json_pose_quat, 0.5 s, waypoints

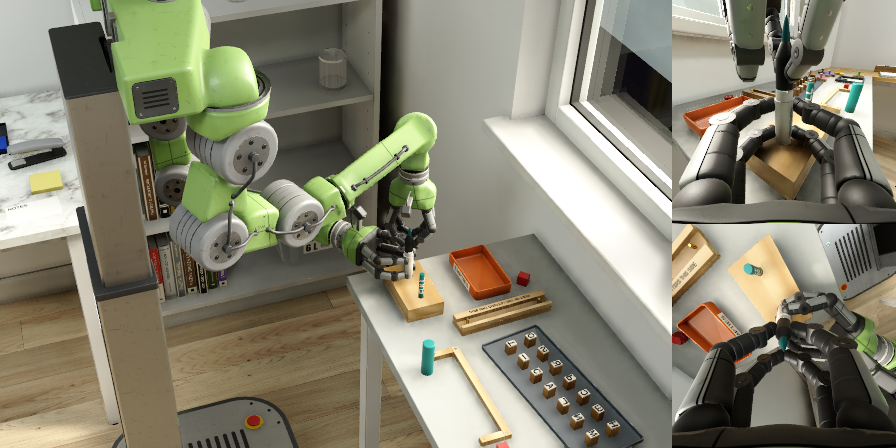R 468 -56 127, 0 0 -100, -86 51 0, 11, tips 18 -13 146, 18 14 146, -18 5 145, -18 -5 145. L 457 -68 67, 58 -82 0, -82 -58 0, 12, tips 19 14 145, 18 -15 146, -18 -14 146, -18 14 145. Base. Camera -183 -1490 1382, 25 75 -61, 95 -33 -1
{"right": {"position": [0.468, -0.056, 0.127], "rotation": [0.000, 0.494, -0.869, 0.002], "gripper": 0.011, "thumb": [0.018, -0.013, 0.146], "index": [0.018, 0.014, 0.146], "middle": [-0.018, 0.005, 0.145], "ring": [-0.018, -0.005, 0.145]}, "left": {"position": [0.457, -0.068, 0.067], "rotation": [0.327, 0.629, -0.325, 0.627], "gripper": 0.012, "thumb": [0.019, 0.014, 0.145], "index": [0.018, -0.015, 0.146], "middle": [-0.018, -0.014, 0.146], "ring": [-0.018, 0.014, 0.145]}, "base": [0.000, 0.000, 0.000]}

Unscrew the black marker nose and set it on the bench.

{"right": {"position": [0.449, -0.057, 0.128], "rotation": [0.000, 0.893, -0.451, 0.001], "gripper": 0.000, "thumb": [0.018, 0.010, 0.134], "index": [0.019, -0.020, 0.126], "middle": [-0.018, -0.025, 0.125], "ring": [-0.018, 0.025, 0.125]}, "left": {"rotation": [0.326, 0.629, -0.326, 0.626], "gripper": 0.000, "thumb": [0.019, -0.015, 0.128], "index": [0.018, 0.027, 0.118], "middle": [-0.018, 0.027, 0.119], "ring": [-0.019, -0.028, 0.115]}}
